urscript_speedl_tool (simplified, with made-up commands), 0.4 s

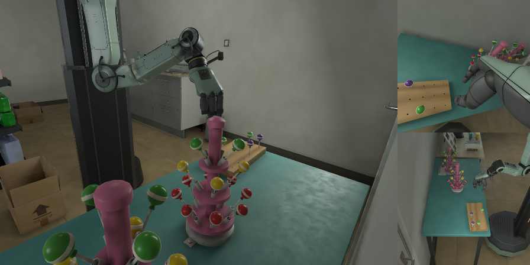R 57 215 737, 12 98 13, 29 9 -95, 27, tips 20 24 149, 19 88 150, 8 52 89, -13 49 80. Base. Camera 418, 1 35 94, 100 -3 0

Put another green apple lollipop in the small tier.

speedl(in_tool([0.118, -0.132, 0.166, -0.15, -0.25, -0.08]), a=5)
rq_move(196)
set_thumb([0.000, 0.000, 0.000])
set_index([0.000, 0.000, 0.000])
set_middle([0.000, 0.000, 0.000])
set_ring([0.000, 0.000, 0.000])
set_base([0.000, 0.000, 0.000])
